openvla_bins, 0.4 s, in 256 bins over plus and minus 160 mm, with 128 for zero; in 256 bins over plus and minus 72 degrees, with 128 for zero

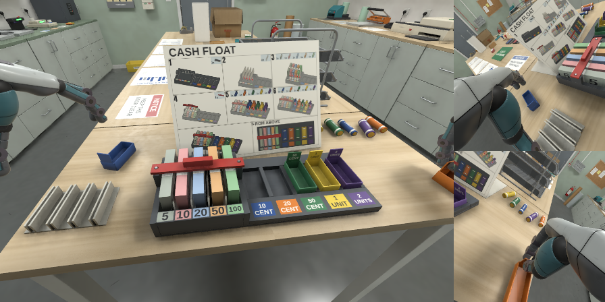R 532 24 470, 1 79 62, -16 -61 78, 0, tips 22 47 153, 30 65 155, 6 68 154. L -311 -19 368, 0 78 62, -39 57 -72, 119, tips 21 30 142, 30 -146 143, 6 -147 144. Base. Head -7 39. Camera 367, 0 -78 -62

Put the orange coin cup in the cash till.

118 120 122 129 127 129 0 128 131 127 128 126 127 129 126 127 128 128 128 128 128 128 255 128 128 128 128 128 128 128 128 128 128 128 128 128 128
